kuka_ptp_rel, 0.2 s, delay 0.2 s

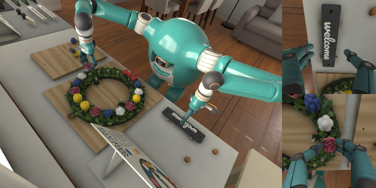R joints 119 77 -68 106 -77 97 -34, 510 -222 864, 0 1 -100, 3 -100 -1, 31, tips 0 -24 145, 12 23 146, -12 25 146. L joints 139 114 -93 141 -72 88 55, 339 319 844, -1 0 -100, 100 2 -1, 80, tips 0 49 146, 12 -48 147, -12 -48 147. Torso joints 296. Base. Camera 855 368 1413, -57 -37 -74, -68 71 16

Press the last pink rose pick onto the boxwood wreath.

R: PTP_REL {A1 -1.17, A2 -0.05, A3 -0.56, A4 0.48, A5 -0.96, A6 -1.36, A7 0.07}
R: GRIP(16.4)
L: PTP_REL {A1 -0.06, A2 -0.11, A3 -0.05, A4 -0.05, A5 -0.06, A6 -0.07, A7 0.03}
L: GRIP(80.0)
